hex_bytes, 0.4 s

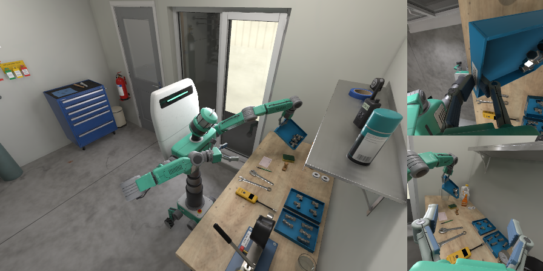R 161 680 795, 94 7 34, 34 -6 -94, 116. L 623 800 1276, -19 97 17, 84 25 -47, 4. Base. Camera 2036, 0 58 81, 100 0 0

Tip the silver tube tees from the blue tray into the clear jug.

8027FB807800800800000C9E73E81072AA0E87EFFF800800800
